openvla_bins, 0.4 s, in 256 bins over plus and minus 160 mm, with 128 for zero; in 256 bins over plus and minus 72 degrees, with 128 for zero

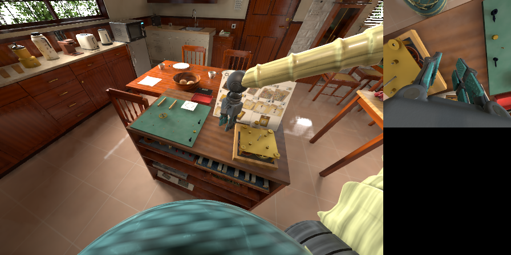R 181 -16 666, 0 70 72, -55 -60 58, 36. Base. Camera 605, 0 -70 -71

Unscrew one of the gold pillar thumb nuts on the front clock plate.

163 160 78 128 137 138 82 128 128 128
